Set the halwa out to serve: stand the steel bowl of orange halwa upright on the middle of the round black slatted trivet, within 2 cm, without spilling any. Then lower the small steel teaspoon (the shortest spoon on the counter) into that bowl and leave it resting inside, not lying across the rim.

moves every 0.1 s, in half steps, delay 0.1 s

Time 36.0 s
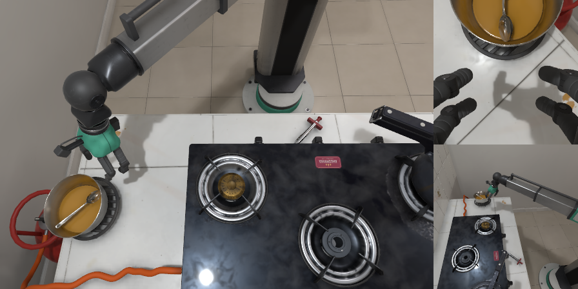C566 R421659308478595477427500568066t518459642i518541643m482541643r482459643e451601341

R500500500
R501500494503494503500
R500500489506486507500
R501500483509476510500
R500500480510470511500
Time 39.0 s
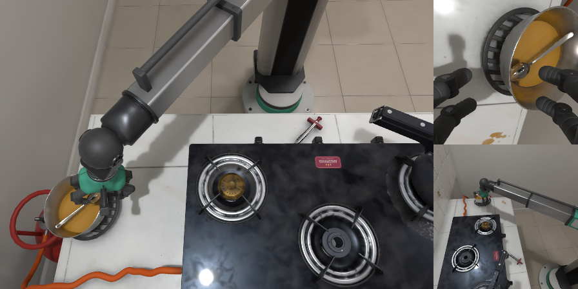C566 R421667291464593490410463477066t518459642i518541643m482541643r482459643e458611317

R500554500e499542497
R500552500e501542498
R500550500e503544499
R500538500e506542501
R502522501e506524501
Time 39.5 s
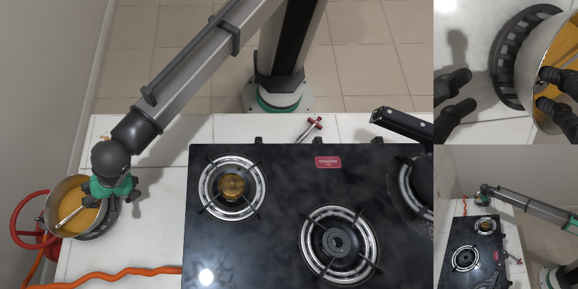C566 R421678291464593490410463477066t518459642i518541643m482541643r482459643e458621317

hold
R500498500
hold
hold
R502500501
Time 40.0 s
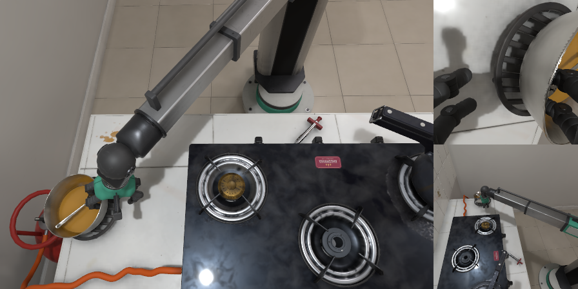C566 R421681291463592490410462477066t518459642i518541643m482541643r482459643e459624317

R506500501501500498500
R511502500
R514502502502500496500
R515502505502500496500
R514502504502500496500
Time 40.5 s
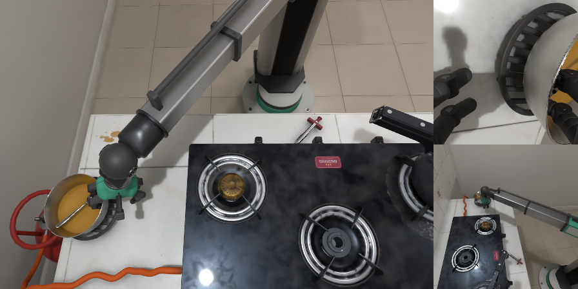C566 R424681291465593491410464477066t518459642i518541643m482541643r482459643e460624317

R512504503
R508504501501500498500
R508502501
R506500501501500498500
R504500500i500498500
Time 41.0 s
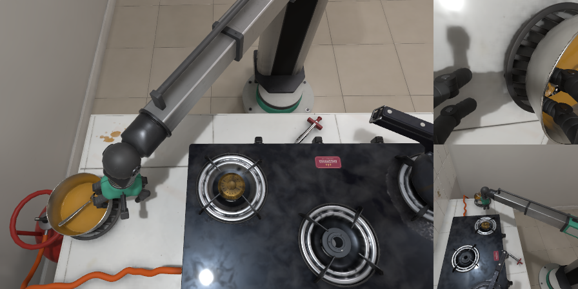C566 R426682292466594491409465477068t518459642i518543643m482542643r482459643e461624317

hold
Ri500497499
Rm500498499
hold
Ri500497500
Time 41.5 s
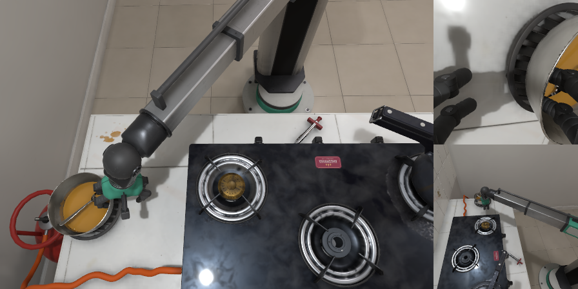C566 R427682292467594492409466477067t518459642i518542642m482542643r482459643e462624317

R502500501m500499500
R504500502
hold
R504500500
hold
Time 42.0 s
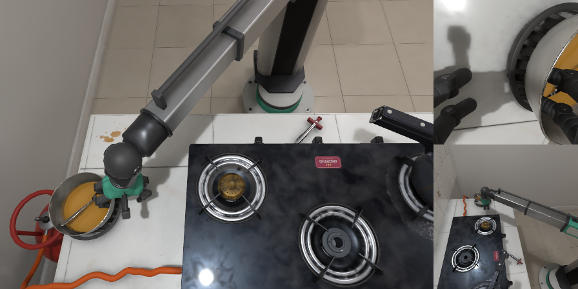C566 R427682292467594492409466477066t518459642i518541642m482541642r482459643e462624317

R502500501
hold
R496500498
R494500499
R492500499
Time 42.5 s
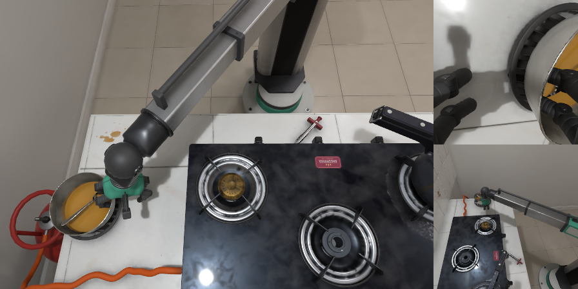C566 R427682292467594492409466477065t518459642i518540642m482540642r482459643e462624317

R492500499i500501500m500501500
hold
hold
hold
R500496500
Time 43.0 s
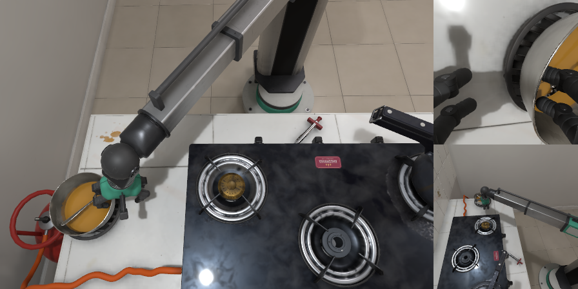C566 R426682292467594492409466477065t518459642i518540642m482541642r482459643e461624317

R500486500e500486500
R500470500e500470500
R500454500e502460501
R500444500e505456502
R500442500e505456502
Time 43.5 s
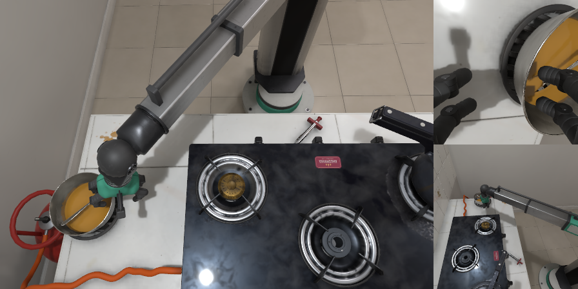C566 R426675292466594492409465477065t518459642i518540642m482541642r482459643e461616317

R500446500e504456502
R500448500e500456500
R500456500e496458498
R500470500e495468498
hold
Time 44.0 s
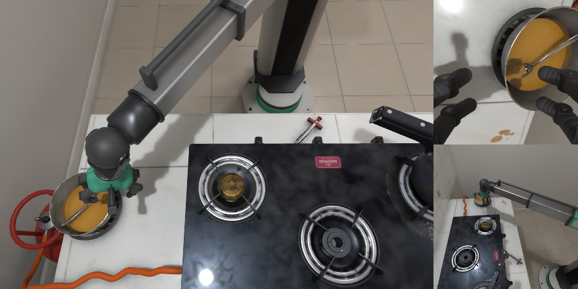C566 R426662292467594492409466477065t518459642i518540642m482541642r482459643e461604317

hold
hold
hold
R514500517498500499500
R531500538497500497500
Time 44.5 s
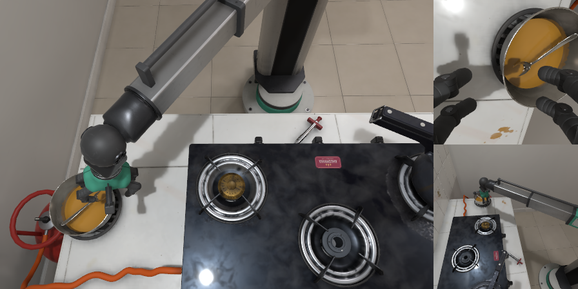C566 R426662292467594492409466477065t518459642i518540642m482541642r482459643e462604319

R545500557495498496500
R553502568494498495500
R555502573492498494500
R555502573492498494500
R554502570494500495500
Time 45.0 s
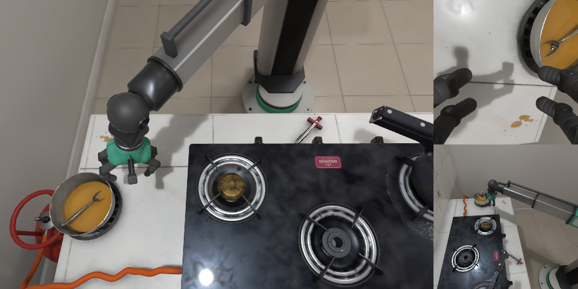C566 R440662309472595486408469477065t518459642i518540642m482541642r482459643e473604340

R551502562495500496500
R542502549495498496500
R528502536
R513500519
hold
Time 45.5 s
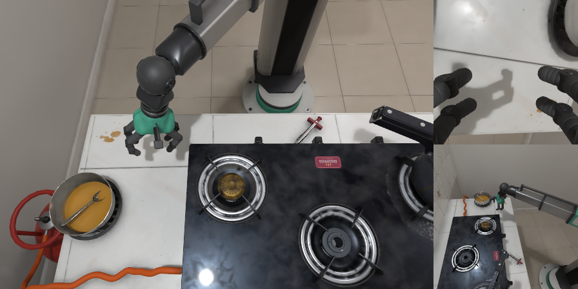C566 R451662323475595481407471478065t518459642i518540642m482541642r482459643e482604354

hold
hold
hold
hold
hold
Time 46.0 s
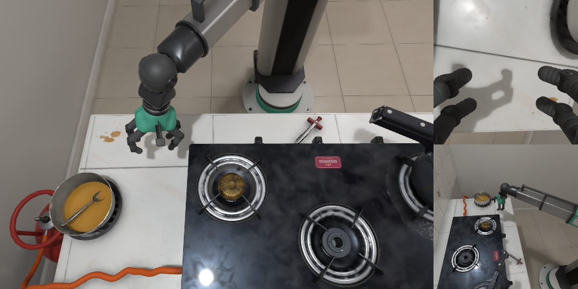C566 R451662323475595482407471478065t518459642i518540642m482541642r482459643e482604354

hold
hold
hold
hold
hold
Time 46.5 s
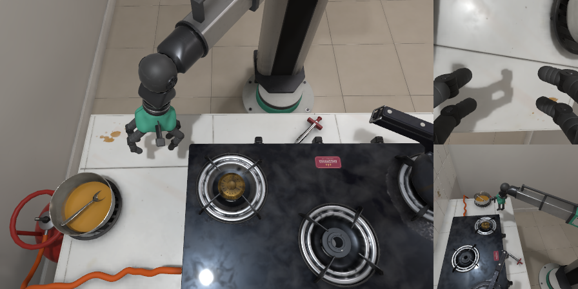C566 R451662323475595482407471478065t518459642i518540642m482541642r482459643e482604354

hold
hold
hold
hold
hold
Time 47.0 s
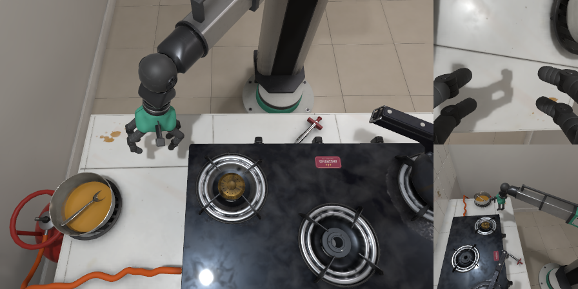C566 R451662323475595482407471478065t518459642i518540642m482541642r482459643e482604354

done
